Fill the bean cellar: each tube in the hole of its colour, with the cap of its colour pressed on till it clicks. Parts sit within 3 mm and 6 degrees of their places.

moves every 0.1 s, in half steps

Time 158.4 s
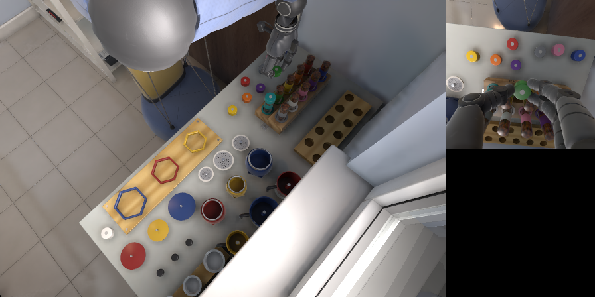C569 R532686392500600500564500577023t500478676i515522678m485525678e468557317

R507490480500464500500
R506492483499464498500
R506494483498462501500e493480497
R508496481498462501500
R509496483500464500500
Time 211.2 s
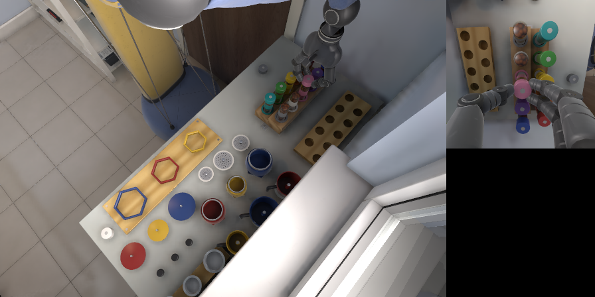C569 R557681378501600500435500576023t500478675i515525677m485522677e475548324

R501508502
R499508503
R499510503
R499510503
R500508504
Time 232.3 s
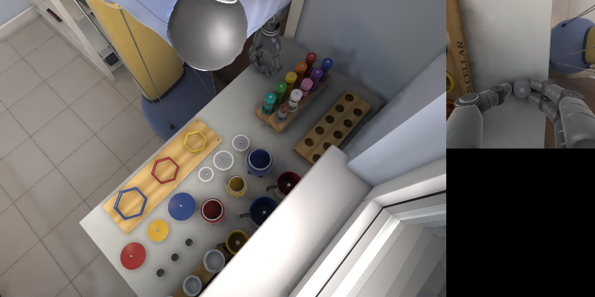C569 R526714417500600500435500576033t500471677i515527678m485527678e485577331

Rt500506500i500494500m500494500
R499500503t500501500i500498500m500494500
Rt500515494i500489496m500489496
R501496502t500530486i500477491m500478491
R500480500t500541477i500468485m500469485
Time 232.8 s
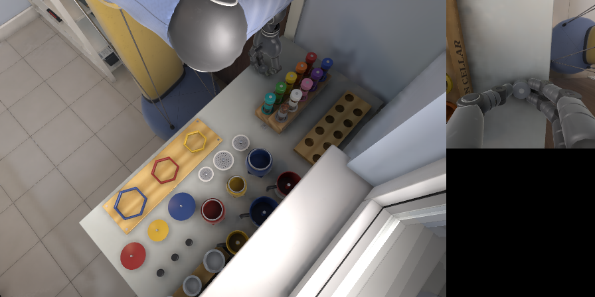C569 R526714417500600500435500576025t500475676i515523678m485522678e485578331

R501458497t500539479i500469486
R502432485i500468486m500469486
R506414471
R508412455i500467485
R513420441e460434468
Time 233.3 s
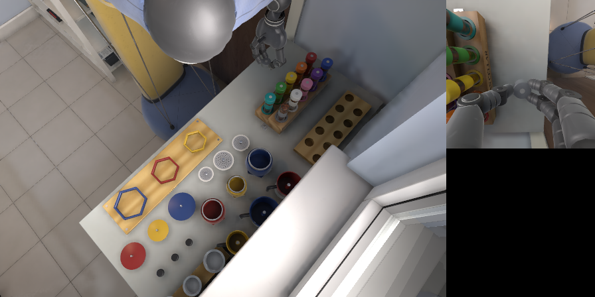C569 R528696410501600500435500576024t500477675i515523678m485522678e479564325

R515430428
R517440420
R519454414
R520464409
R521476406e450478467
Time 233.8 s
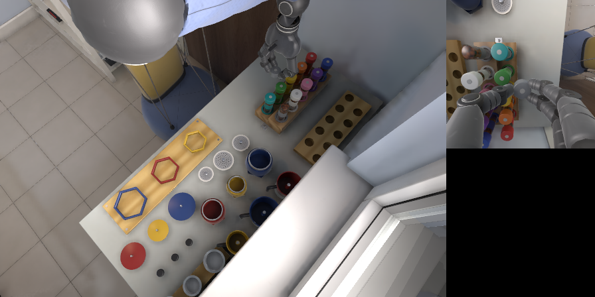C569 R532682386500600501435500576023t500477675i515523678m485522678e464552314

R520486404e456484473
R520492404e459494474
R517496408e467498480
R513498429
R511498452
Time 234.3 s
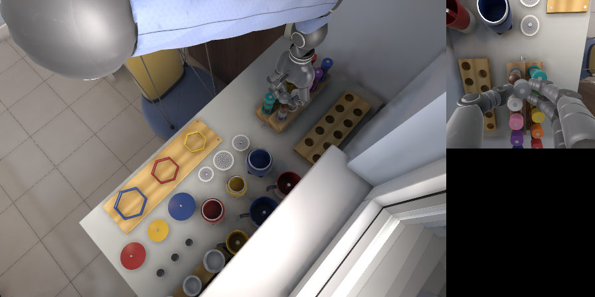C569 R537680361500600501435499576023t500477675i515523678m485522678e454549308

R505498478
hold
R499498503
hold
hold
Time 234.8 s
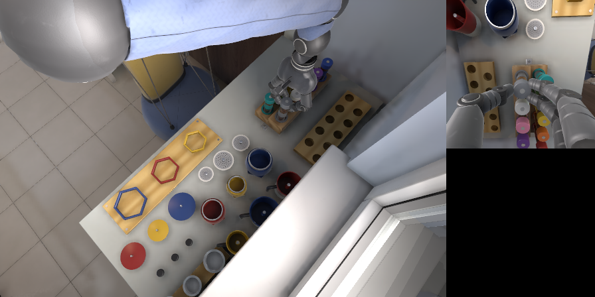C569 R538680358500600500435500576023t500477675i515523678m485522678e453549307

R499502503
R499508503
R500510504t500537481m500468485
R500508504
R499508503
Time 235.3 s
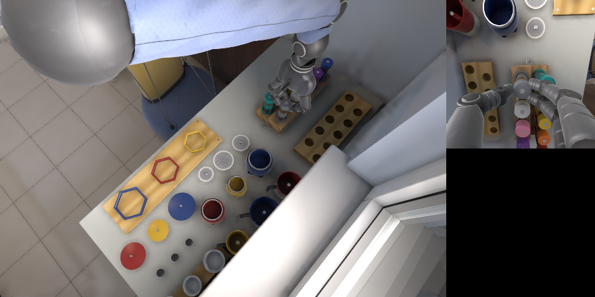C569 R538683358500600500435500576024t500477675i515523678m485522678e454550308

R499508503
R499508503
R501508502
R501508502
R500510504
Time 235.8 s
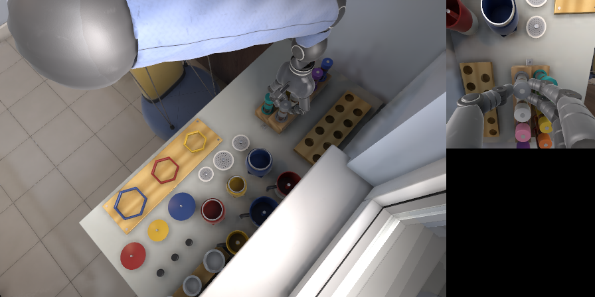C569 R538685358500600500435500576023t500477675i515523678m485522678e454552307

R500514504
R499518503
R499522503
R499524503t500538480i500469487m500470487
R499498503
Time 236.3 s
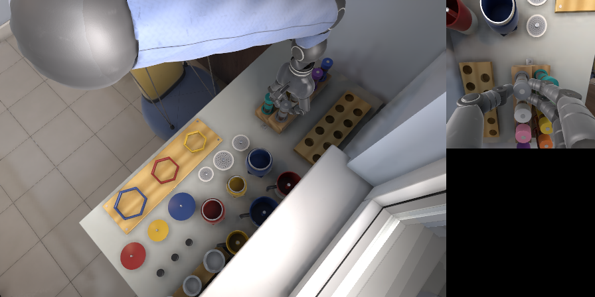C569 R538686358500600500435500576023t500477675i515523677m485522677e454553307

hold
hold
hold
hold
hold
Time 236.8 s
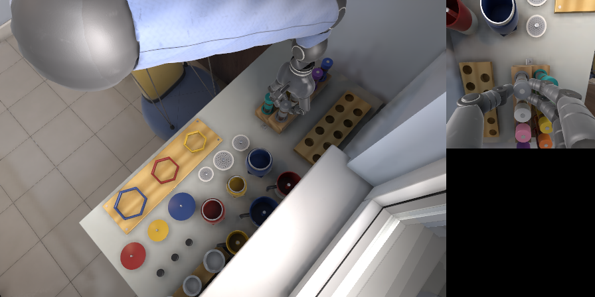C569 R538685358500600500435500576023t500477675i515523678m485522677e454553307

R499498503
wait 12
Rt500520492i500483494m500484494
R499500503t500500499i500499500m500499500
Rt500499500i500501500m500501500
Rt500498500i500503500m500502500
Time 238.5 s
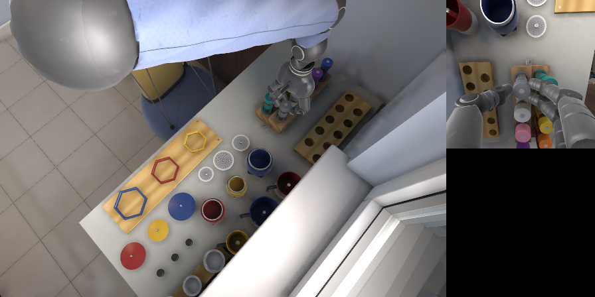C569 R538685358500600500435500576028t500474676i515525678m485524678e454553307

Rt500498500i500504500m500503500
R499496503t500494500i500507500m500507500
R499476503t500493501m500508500
R499452503t500495501m500505500
R498422508i500501500
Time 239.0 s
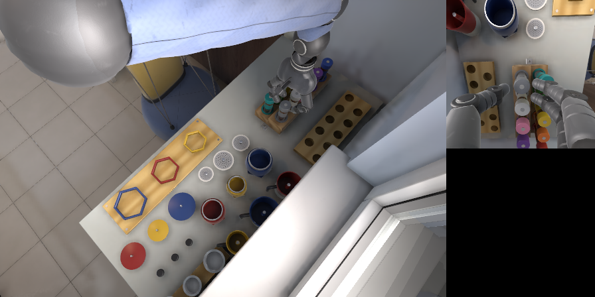C569 R538679358500600500435500576043t500467676i515532678m485532678e453550307

R499402517e490442506
R498396536
R499406557e512440523
R500426577e526422540
R499446587e536436544
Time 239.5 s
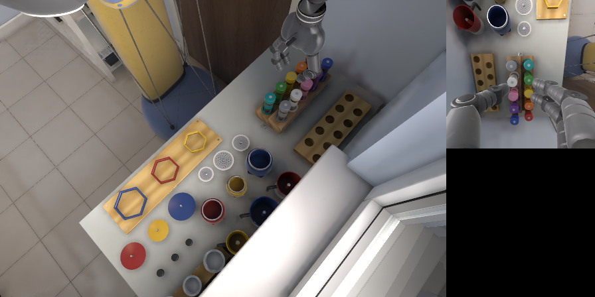C569 R538655372501600500435501576043t500467677i515532678m485532678e454531313

R498470578e533474532
R498490559
R498500532
R499500510500500500500
hold
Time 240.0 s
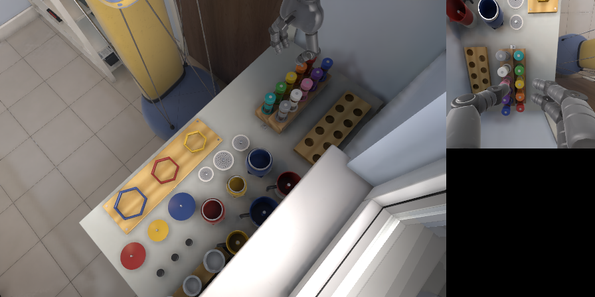C569 R537653382500600500435500576043t500467677i515532678m485532678e459527318

hold
hold
hold
hold
R500498504
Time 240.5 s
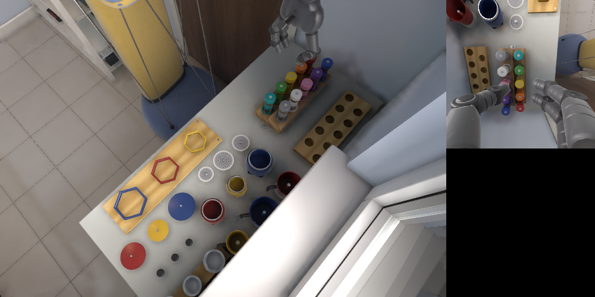C569 R537653382500600500435500576043t500467677i515532678m485532678e459527318

hold
hold
hold
hold
hold
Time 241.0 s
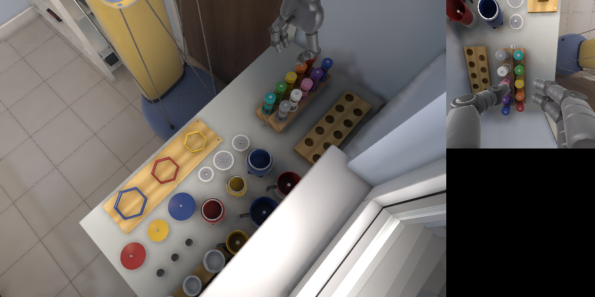C569 R538653382500600500435500576043t500467677i515532678m485532678e460527318

done
